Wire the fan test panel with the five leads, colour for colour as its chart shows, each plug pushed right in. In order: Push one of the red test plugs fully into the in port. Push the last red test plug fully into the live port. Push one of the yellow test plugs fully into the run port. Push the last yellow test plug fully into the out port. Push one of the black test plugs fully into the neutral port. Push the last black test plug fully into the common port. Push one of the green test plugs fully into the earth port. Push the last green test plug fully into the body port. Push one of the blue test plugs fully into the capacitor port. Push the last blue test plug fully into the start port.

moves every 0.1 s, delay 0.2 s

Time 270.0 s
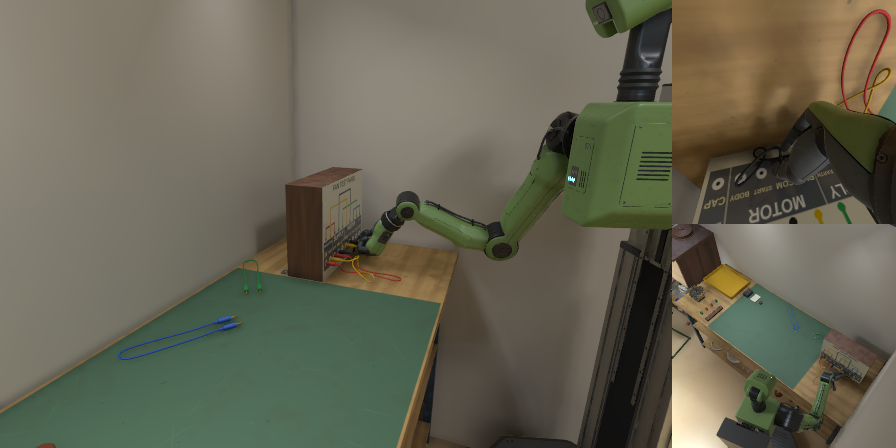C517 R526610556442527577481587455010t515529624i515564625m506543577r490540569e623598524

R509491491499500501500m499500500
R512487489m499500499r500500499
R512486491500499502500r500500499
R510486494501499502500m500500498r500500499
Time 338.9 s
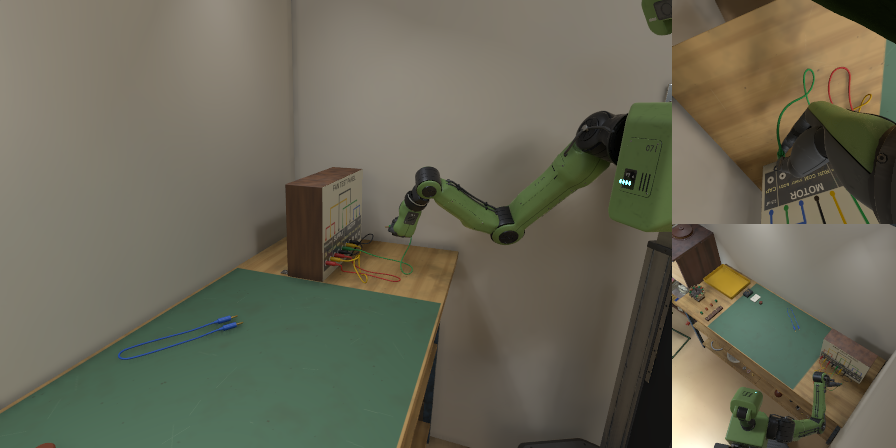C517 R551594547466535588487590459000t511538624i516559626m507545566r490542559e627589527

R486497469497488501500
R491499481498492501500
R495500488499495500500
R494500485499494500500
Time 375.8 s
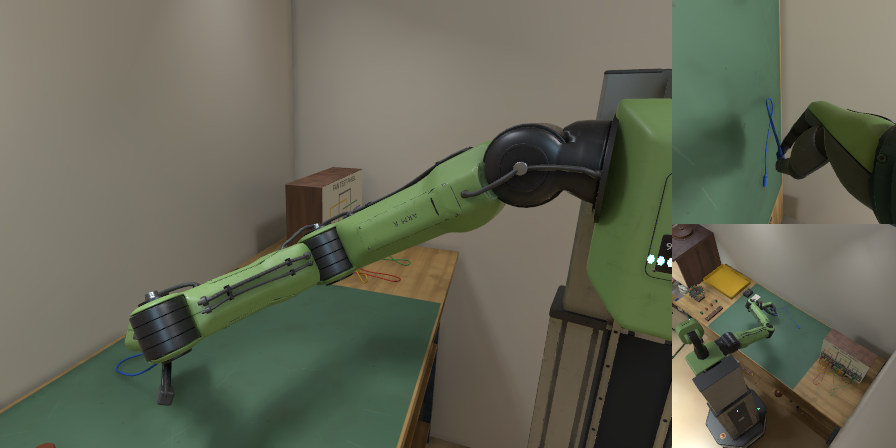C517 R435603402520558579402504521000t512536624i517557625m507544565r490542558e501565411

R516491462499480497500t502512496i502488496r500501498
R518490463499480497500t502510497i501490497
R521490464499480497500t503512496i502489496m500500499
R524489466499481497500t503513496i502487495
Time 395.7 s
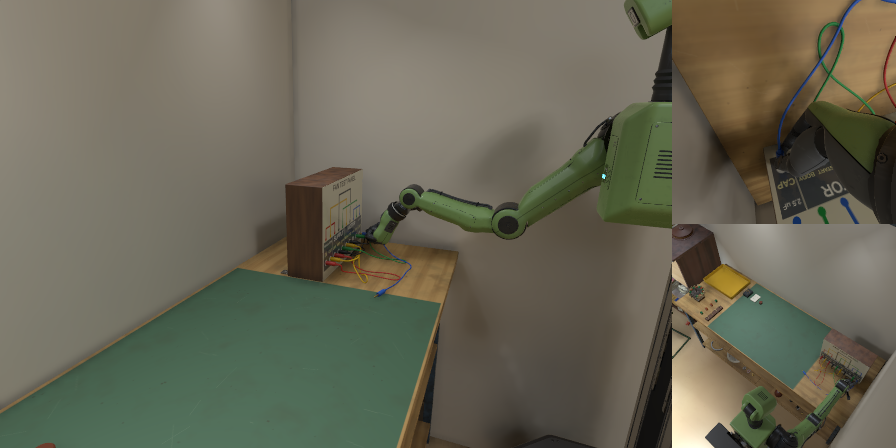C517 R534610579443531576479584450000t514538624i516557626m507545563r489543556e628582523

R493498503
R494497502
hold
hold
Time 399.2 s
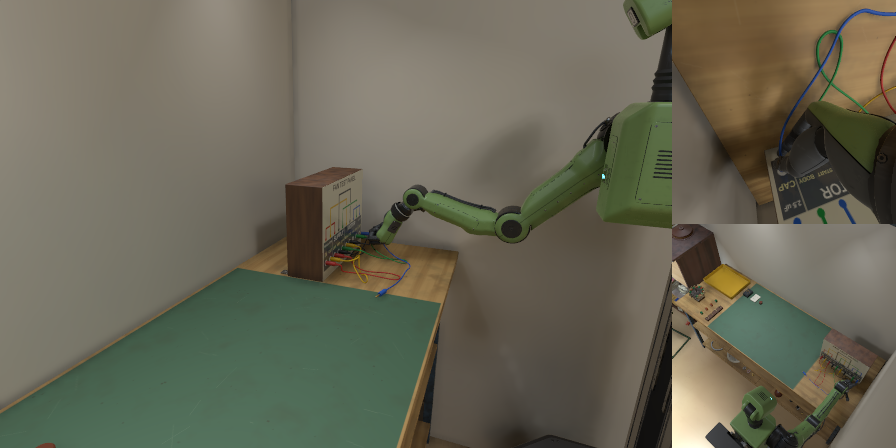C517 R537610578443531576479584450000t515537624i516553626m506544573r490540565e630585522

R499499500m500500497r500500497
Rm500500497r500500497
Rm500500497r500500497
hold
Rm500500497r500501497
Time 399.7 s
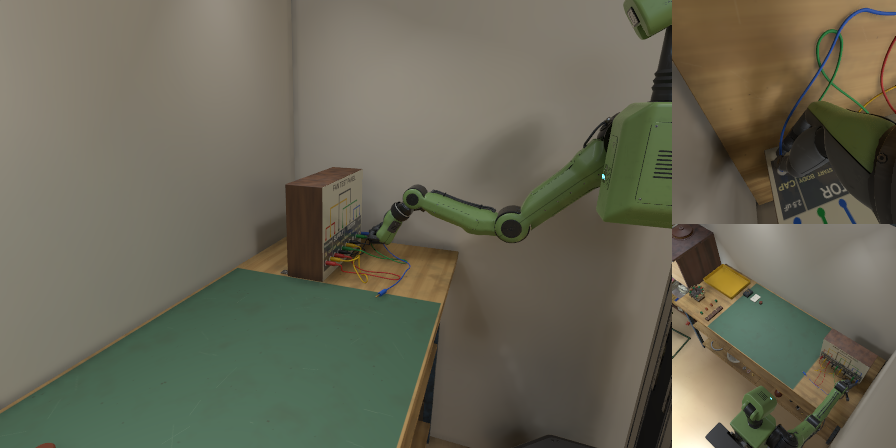C517 R537610578443531576479584450000t515538624i518553626m506544569r490540561e630584522

R499499500t502518493i503480491m500500497
R497499501t502519492i503478490m500500497
R496498501m500501497r500501499
R494498502t502520492
R493498502
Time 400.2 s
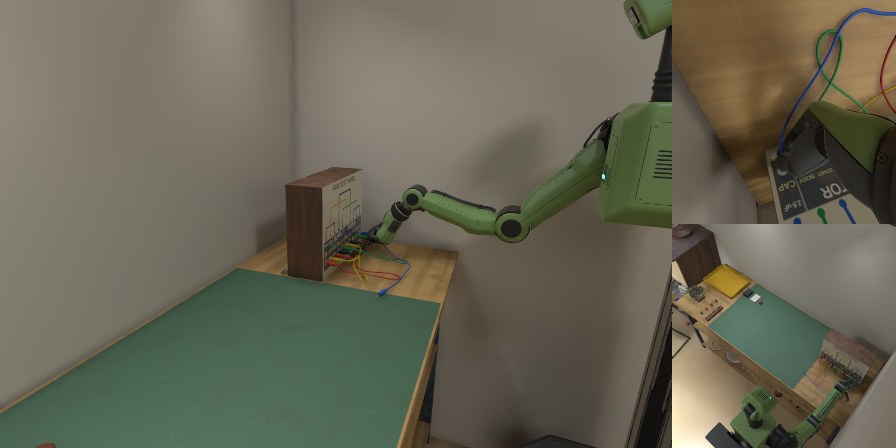C517 R537610578443531576479584450000t515538624i516552626m506544565r490541557e630584522

R492498503r500501499
R491498503
R490497504
R490497503
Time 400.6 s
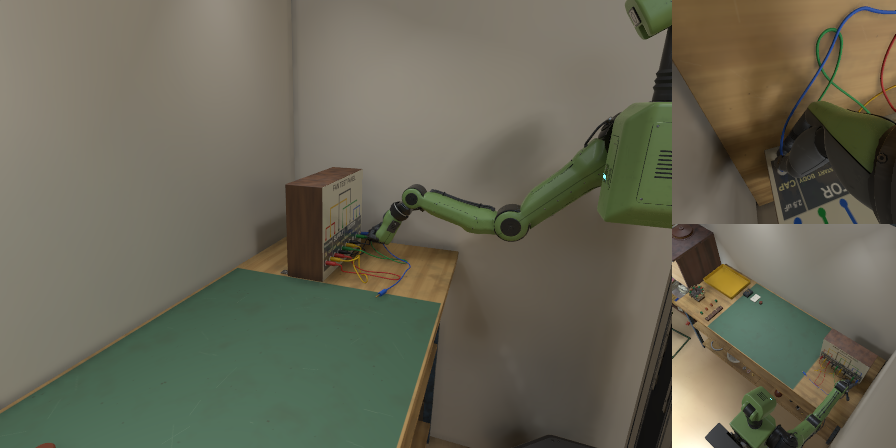C517 R536610579444532576479584450000t515538624i516552626m506545563r490542557e629583522

hold
hold
hold
hold
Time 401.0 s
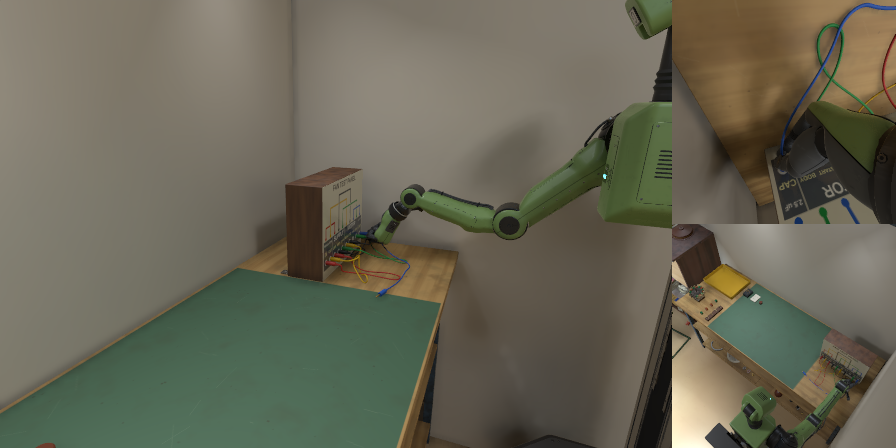C517 R535611579444532576479584450000t516538624i517552626m506545563r490543556e628582523

R491497502t502521492i504478490
R490497502
Ri504477489
hold
hold
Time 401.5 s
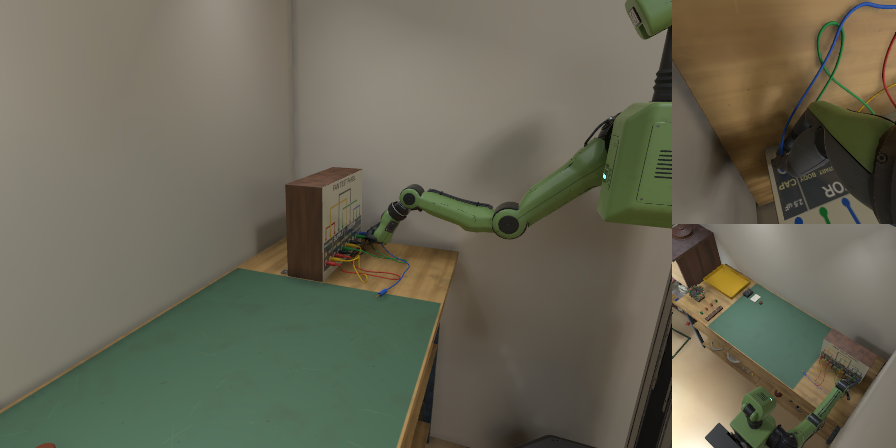C517 R535611579444532576479584450000t516539624i517552626m506545563r490543556e628582523

R495497501t501518493i503480491m500500501r500500501
R498497500t500508497i501493496m500499505r500499504
R500498499t499496500i499507499m500499509r500500507
R501498498t499491501i498511500m500501508r500498508
R501498498t498490501i497511500m500501506r500498506
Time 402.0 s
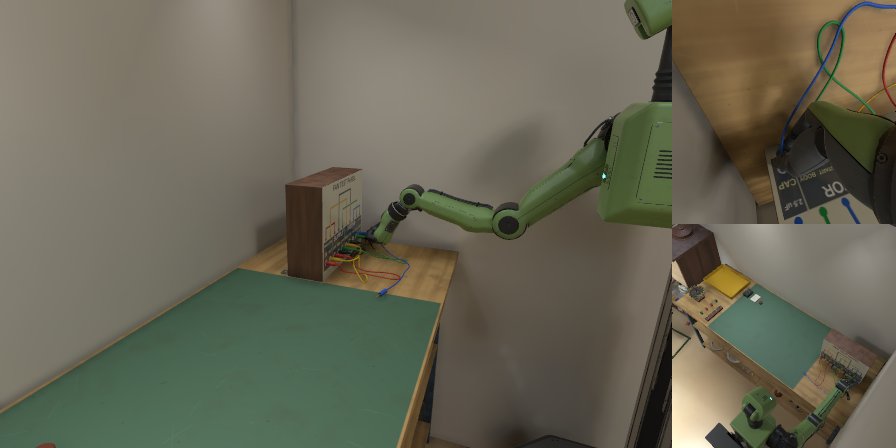C517 R535610579443531576479584450000t516538624i517553626m506544566r490542558e628583523

R501500499t499493500i498510500m500500504
R501501501t499498500i498507500m500500504
R501502501i499506500m500499504
Rt500501500
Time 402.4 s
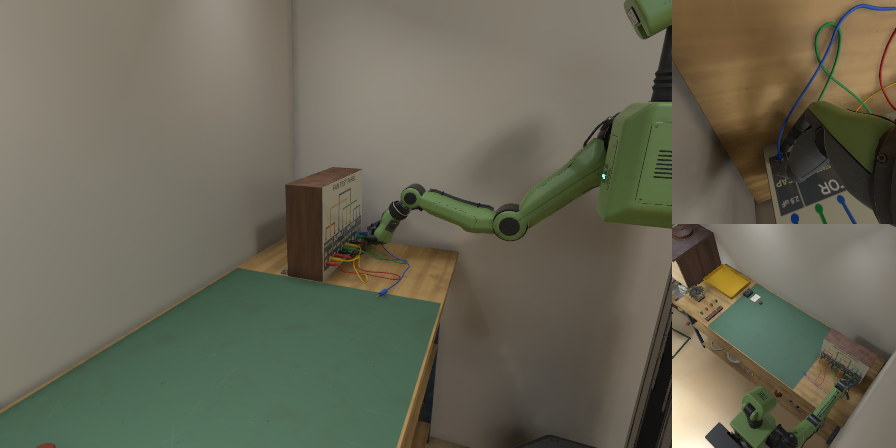C517 R535609579443530576479584450009t515529625i515563625m506544573r490540565e629583522

hold
R500501500i499501501
Ri499500501
R500499499i499499500
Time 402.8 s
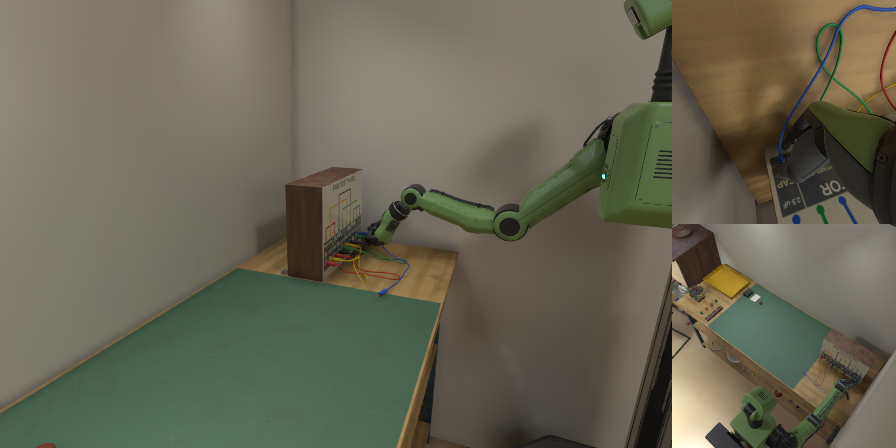C517 R536610579443531576479584450011t515530624i515568626m506543576r490540566e629583522

R503496495i500498500
R507492491499500501500i500497500m500500499
R511487489
R513483490500500501500i500498499m500500498
R513483492i500498499
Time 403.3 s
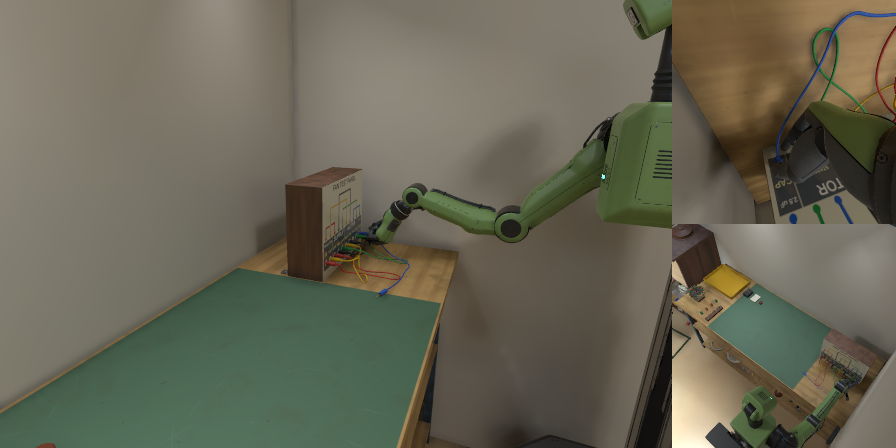C517 R537608576443531576478584450010t515530624i515566626m506543576r490540566e631586521

R513483494501501504500
R518481494503502510500
R521480493504503515500
R518484494503503514500
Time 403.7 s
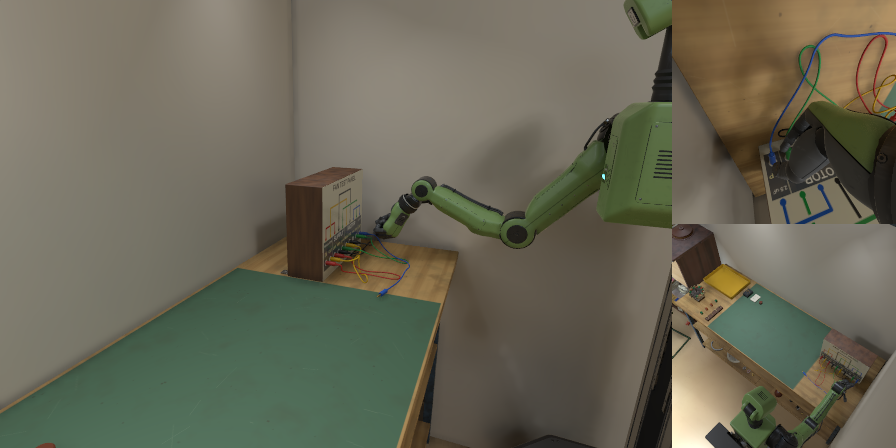C517 R542602573442529576476583450009t515530624i515564625m506543575r490540566e634588519

R513489496503503513500
R512490497503503515500
R517489494503503519500
R526487491503503523500
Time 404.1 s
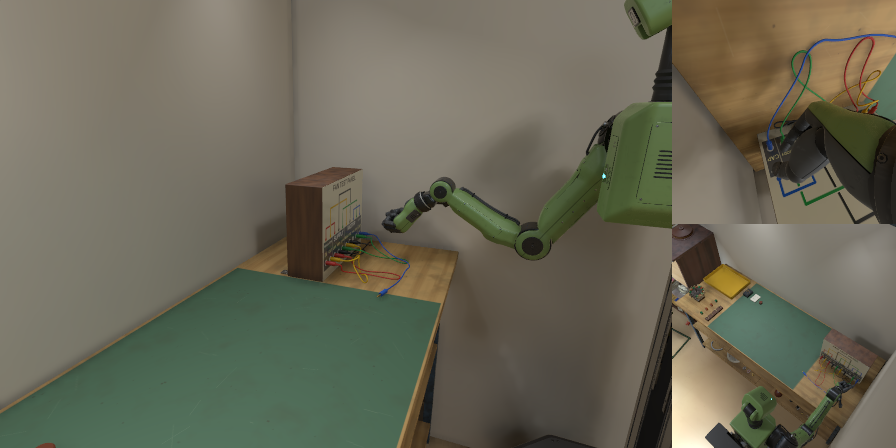C517 R549594571441515580459579455009t515530624i515563625m506543575r490540566e644596515

R532488489503503526500
R532490488503502525500
R530492488502500522500
R528493488501499519500
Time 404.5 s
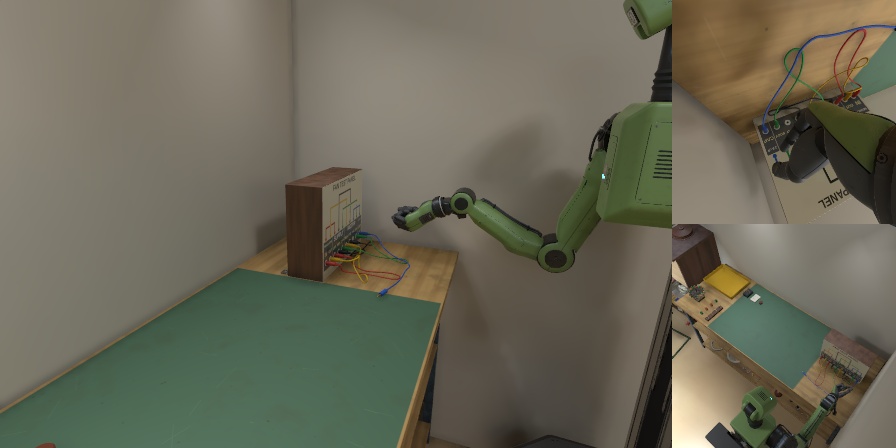C517 R559589567444493583434564461009t515530624i515563625m506543575r490540566e660603510

R525493488501499517500
R520494489501498513500
R514495492500499509500
R507497496
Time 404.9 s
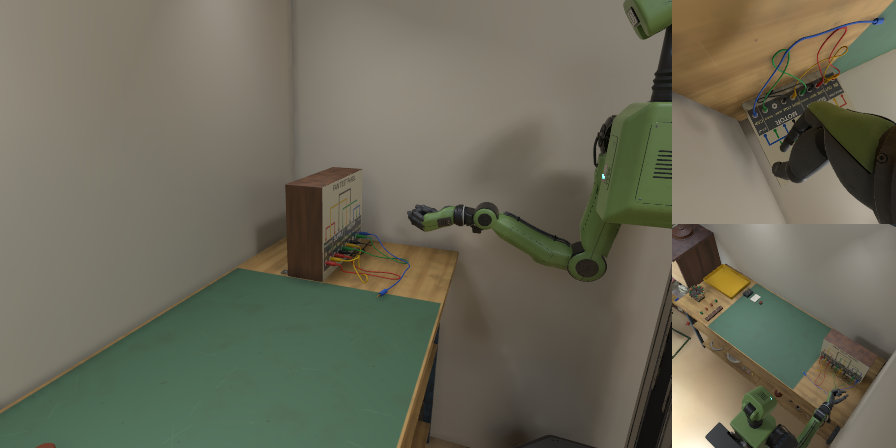C517 R571585561448475582418542461009t515530624i515563625m506543575r490540566e680606504

hold
hold
hold
hold
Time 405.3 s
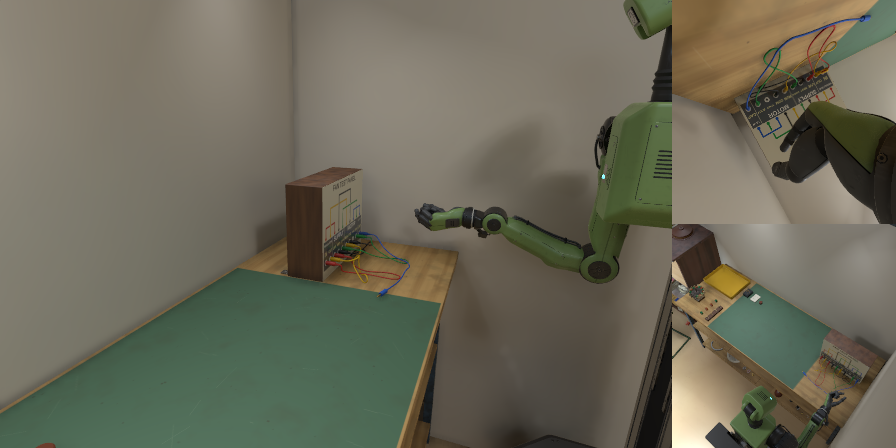C517 R574583560449472581416538460009t515530624i515563625m506543575r490540566e683606503

R500501500
hold
R500501500
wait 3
B500500502
B500500509
B500500518
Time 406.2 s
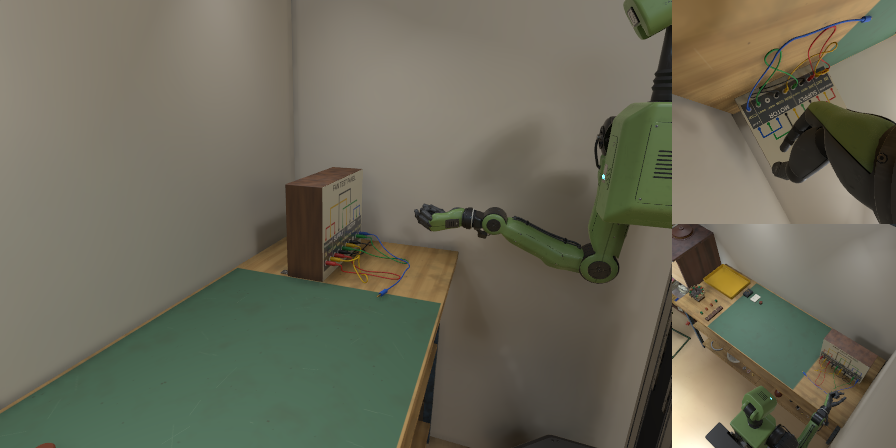C517 R574584560449472581416538460009t515530624i515563625m506543575r490540566e683606503

B500500527
R499500499 B500500535
R499500499 B500500543
R499500499 B500500551
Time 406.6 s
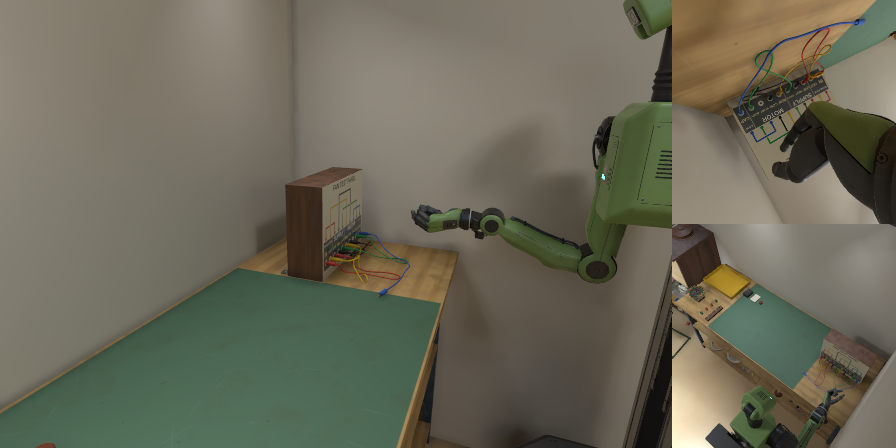C517 R568584554444472578419538456009t515530624i515563625m506543575r490540566e679606503

R499500499 B500500558
R499500499500500501500 B500500564
B500500570
B500500574
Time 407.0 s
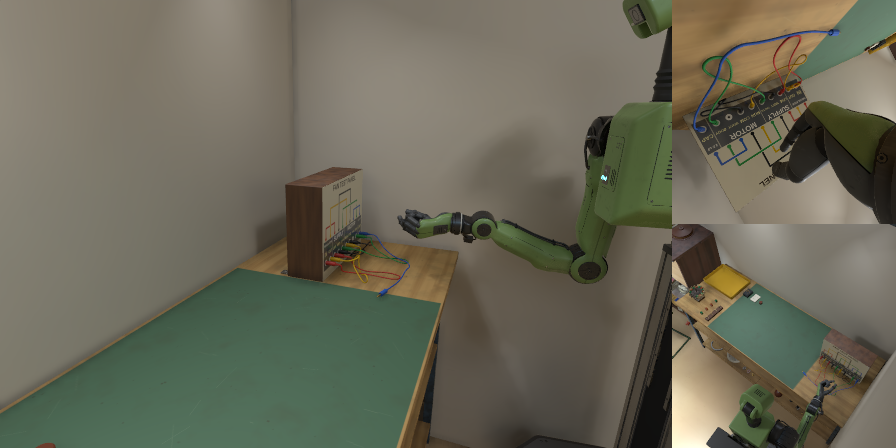C517 R556584539435472571425538446009t515530624i515563625m506543575r490540566e673606503

B500500579
B500500583
B500500586
B500500587
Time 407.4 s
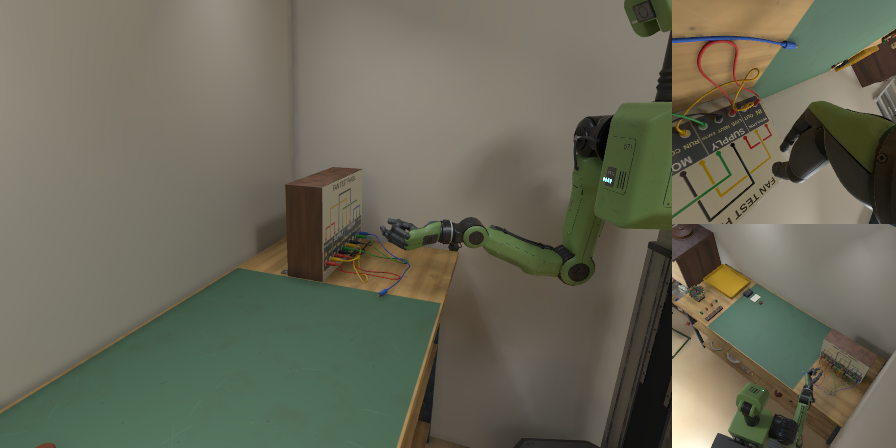C517 R538584507420472554440537430009t515530624i515563625m506543575r490540566e659606499

B500500587
B500500588
B500500588
B500500586
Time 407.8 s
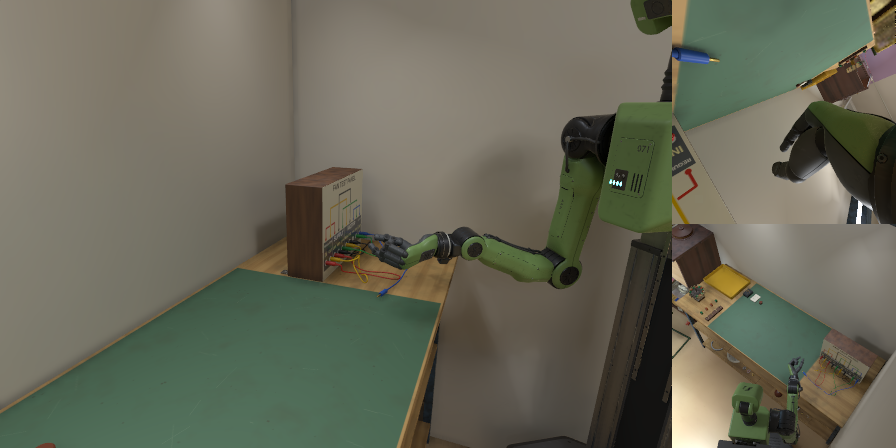C517 R528584475411472535456537418009t515530624i515563625m506543575r490540566e650606494

B500500583
B500500579
B500500575
B500500570
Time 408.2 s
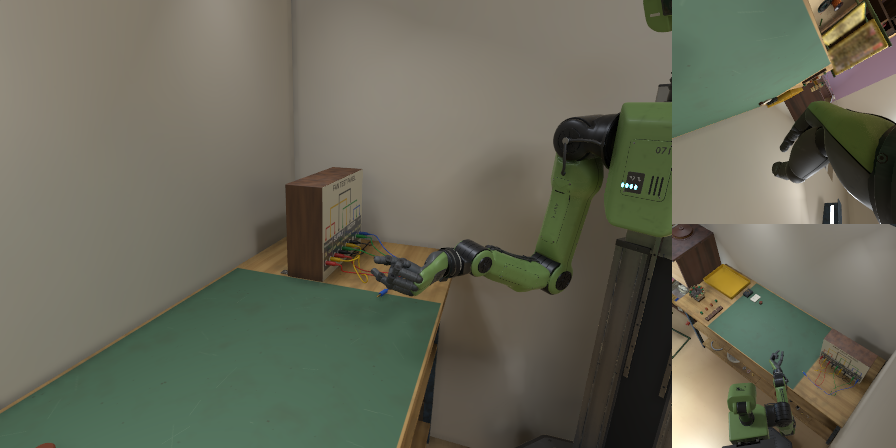C517 R527584433405472509480537409009t515530624i515563625m506543575r490540566e638606483

B500500565
B500500558
B500500551
B500500544
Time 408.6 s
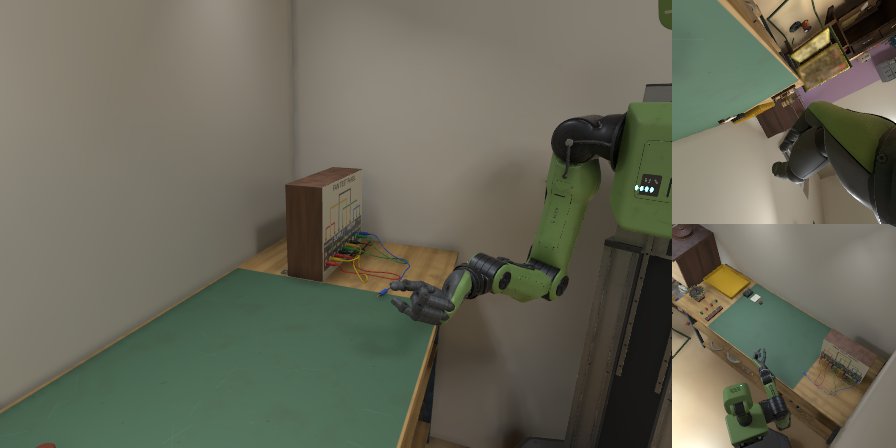C517 R532584407404472493496537407009t515530624i515563625m506543575r490540566e633606477

R500500501 B500500536
B500500528
B500500519
R500500501 B500500510
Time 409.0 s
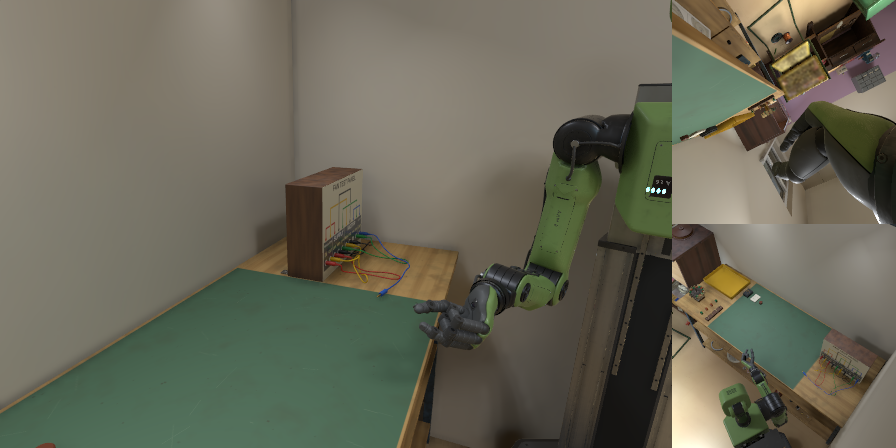C517 R539584388406472480508537408009t515530624i515563625m506543575r490540566e630606471

R499500502
hold
hold
hold
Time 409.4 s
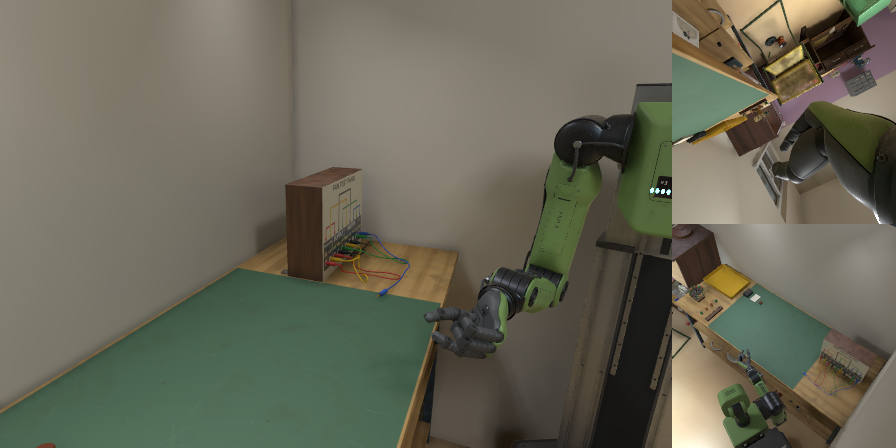C517 R541584383407472477512537408009t515530624i515563625m506543575r490540566e628606470

hold
R494503506499499501500
R487507514498498503500
R480510522498497505500
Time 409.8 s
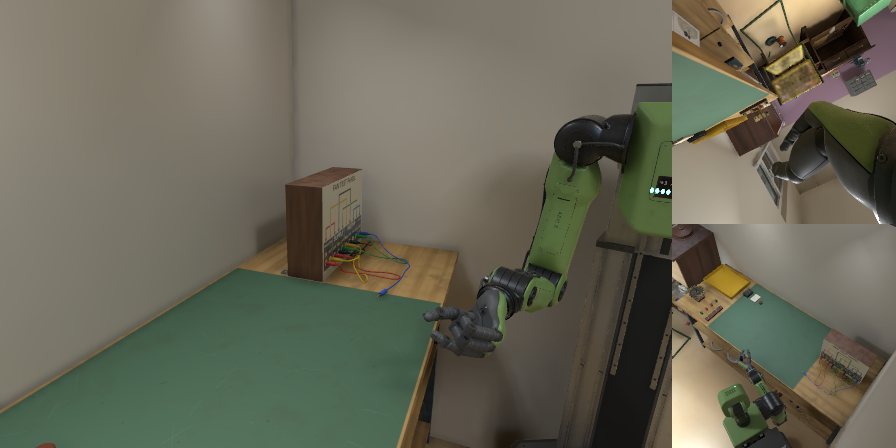C517 R541584384407472477512537408009t515530624i515563625m506543575r490540566e628606470

R476511527498495505500
R475509529498493505500
R475507530498491505500
R474505535499488503500
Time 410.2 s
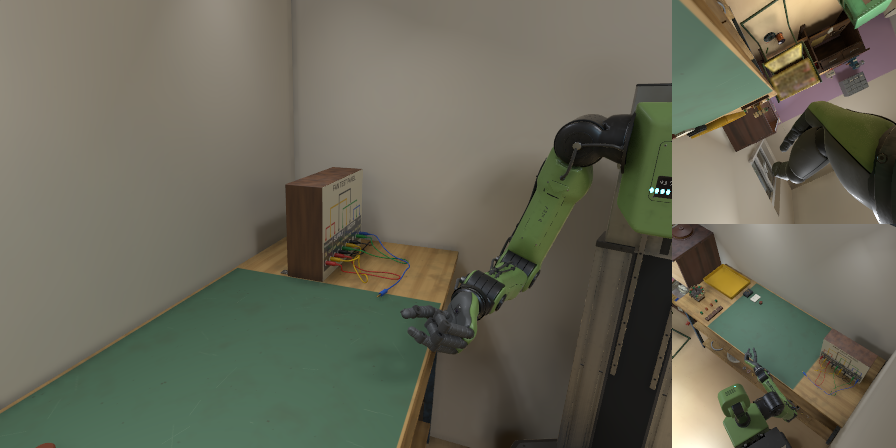C517 R533587393410465472515535408009t515530624i515563625m506543575r490540566e619603483

R472504540499485501500
R472504546501482498500
R476504547502481495500
R483503537502484494500
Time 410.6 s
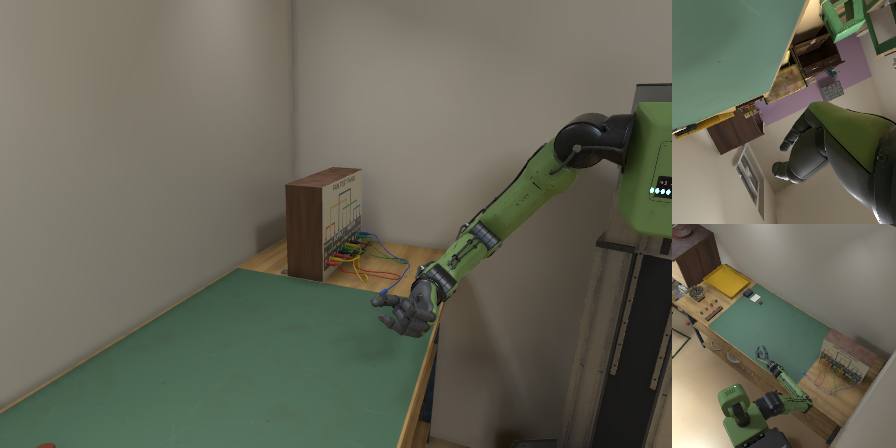C517 R522589408418462457531534411009t515530624i515563625m506543575r490540566e602589504

R490502525502490494500
R495501515501494496500
R496500513501495496500
R495500518502493494500
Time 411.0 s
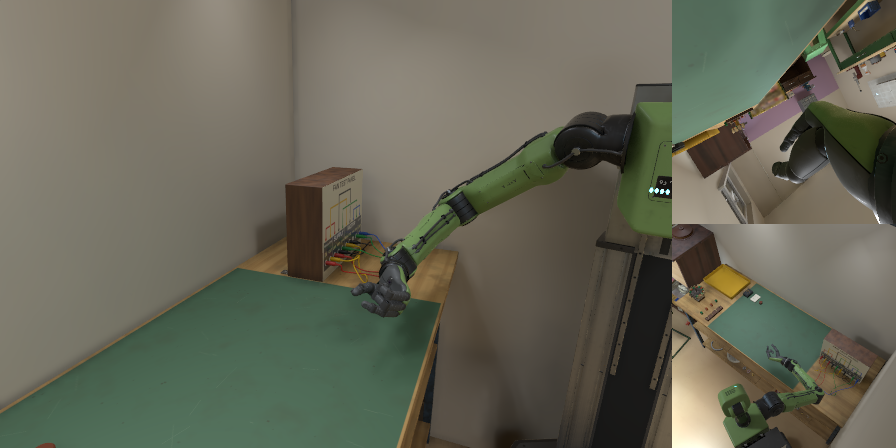C517 R516591421426470440551534421009t515530624i515563625m506543575r490540566e590571517

R494500525504490491500
R495502532505488488500
R498504537506488484500
R503509540506489481500
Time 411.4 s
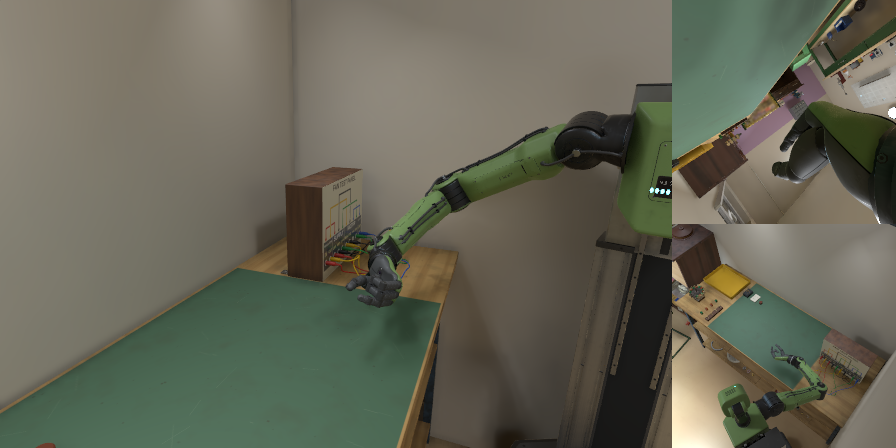C517 R514592431432482429565530430009t515530624i515563625m506543575r490540566e584558521

R507513540506491480500
R510515536505494481500
R511514532505496483500
R511513531505497483500
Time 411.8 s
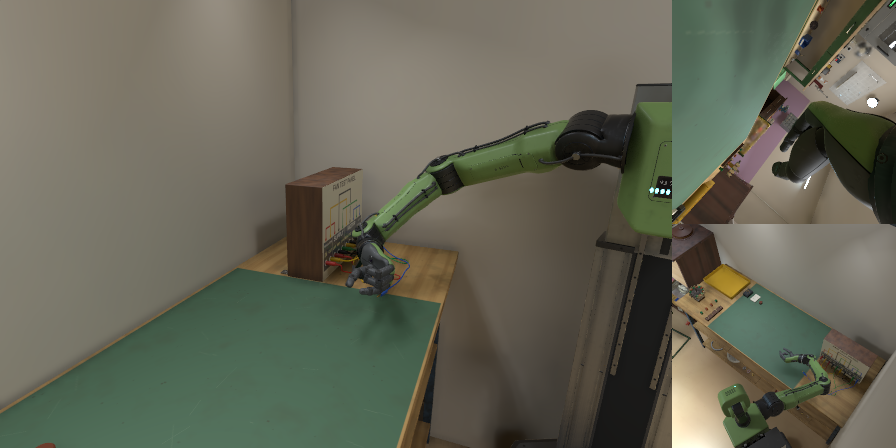C517 R516597445440503420579517441009t515530624i515563625m506543575r490540566e581550523

R512511531505497483500
R512509531505497483500
R513507531505497484500
R513505530505497484500
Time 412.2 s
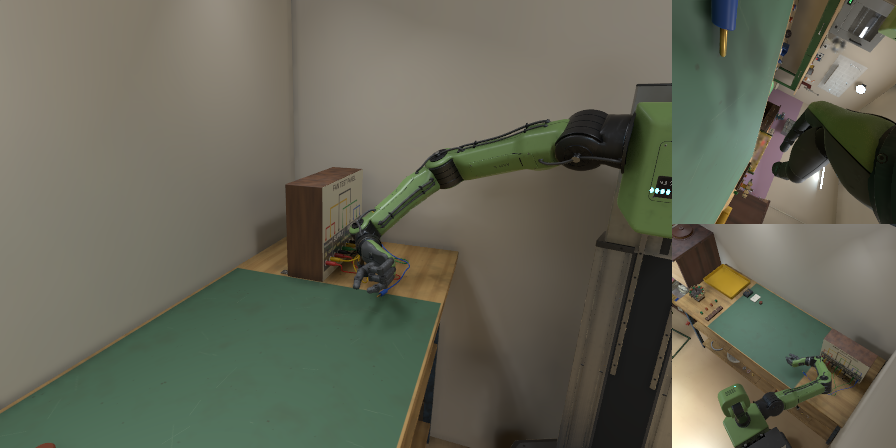C517 R521603458447523418584500446009t515530624i515563625m506543575r490540566e581546525

R512503528505497485500
R510502523504498488500
R508501517503499491500
R504500509501499495500
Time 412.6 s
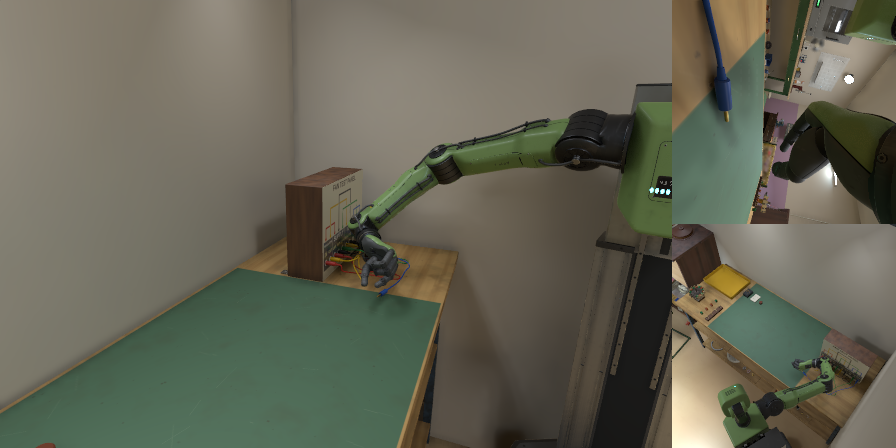C517 R527605471458540419584484449009t515530624i515563625m506543575r490540566e580542526

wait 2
R500500499500500500500
R501500500
R503504505501501499500
R505508511502501498500
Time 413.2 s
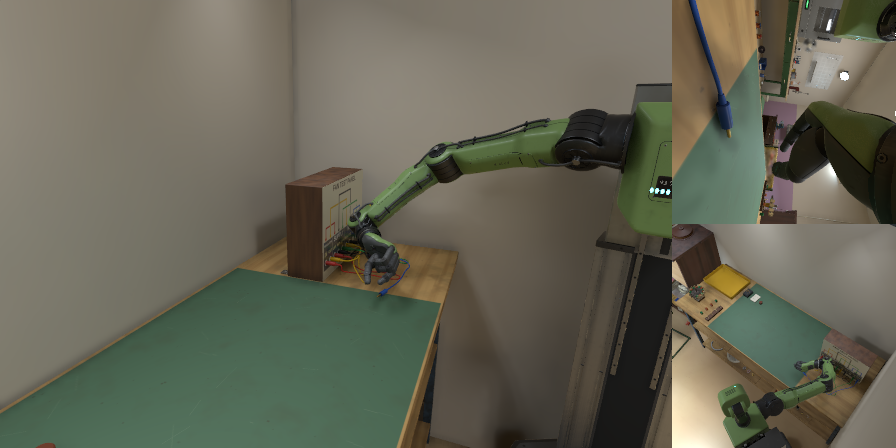C517 R529606474460543419584481449009t515530624i515563625m506543575r490540566e580542526

R508512518503502497500
R511514522504502497500
R513515525504502496500
R513514525505502496500
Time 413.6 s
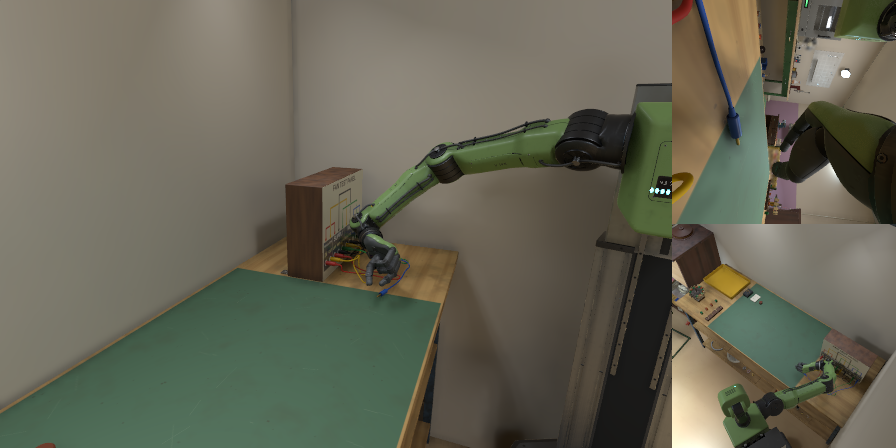C517 R530609478460546420583480447009t515530624i515563625m506543575r490540566e581542527

R513513525505502497500
R512513523504502498500
R509514515504503500500
R504514506504503502500
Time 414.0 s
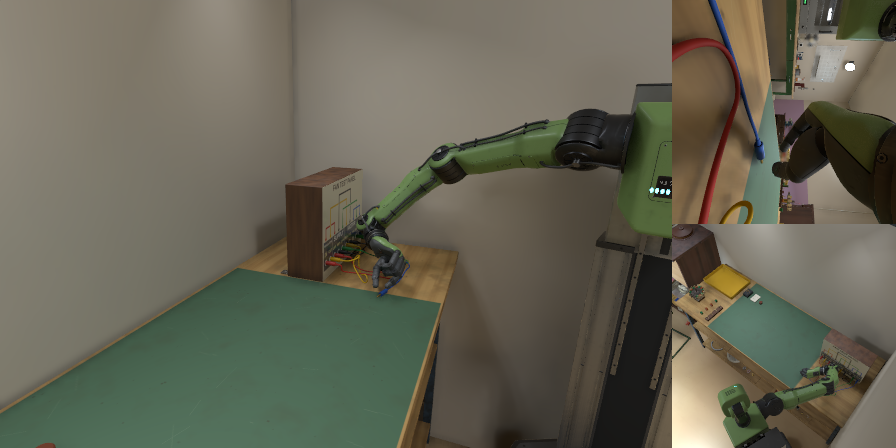C517 R536615488460553425580480443009t515530624i515563625m506543575r490540566e584543529

R502512500504503503500
R501509499
R500505499501501501500
Rt505499500
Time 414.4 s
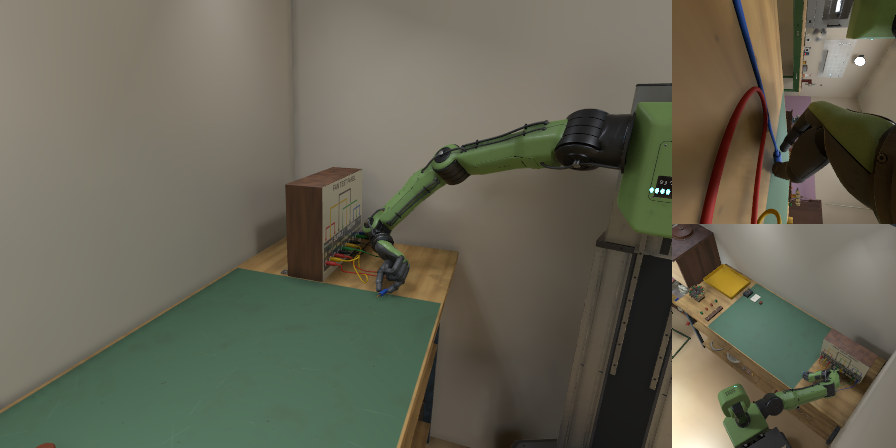C517 R538621492456556430578485439008t512530624i515563625m506543575r490540566e587544531

Rt507499501
Rt508498501
Rt507501501i500497500
R500501498t506503501
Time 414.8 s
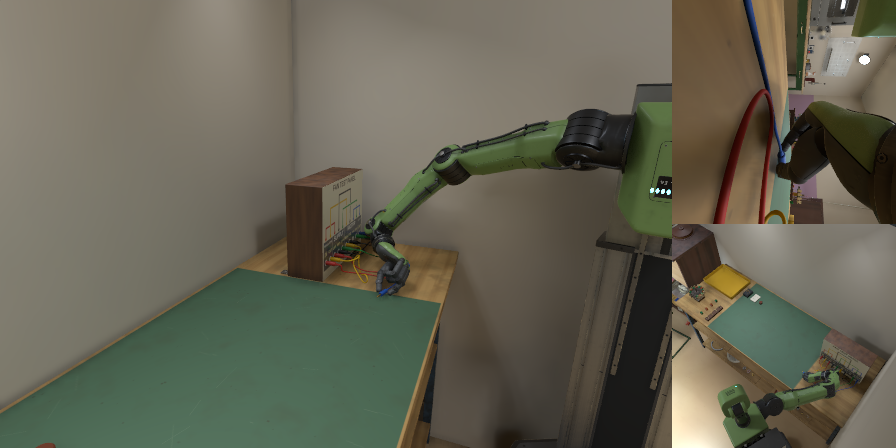C517 R538621493455556430577486438007t510532623i515563625m506543575r490540566e587544531

Rt505503501i500496500
Rt505504501i500496500
Rt505505500i500495500
Rt506506500i501494500
Rt505507500i501493500
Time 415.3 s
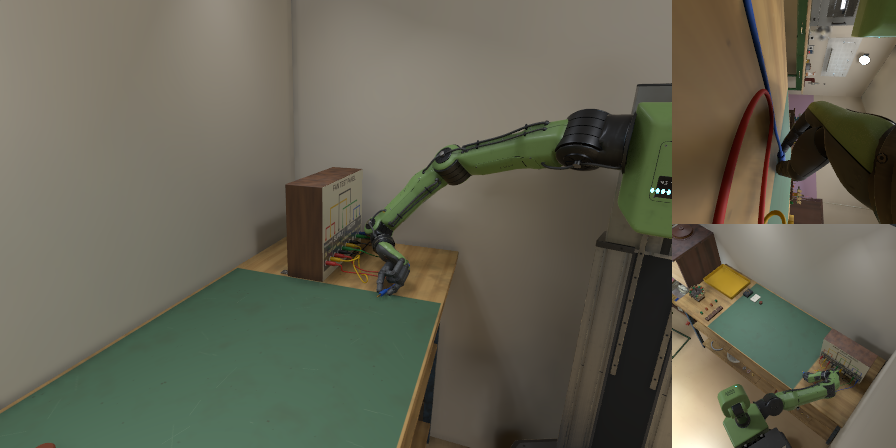C517 R538621492455556430578485439004t510533624i515561626m506543575r490540566e587544531

Ri501492499
R499502499t505504499i501494498m500500499
Rt505508497i502490496m500500497r500500498
Rt505512495i502486494r500500497
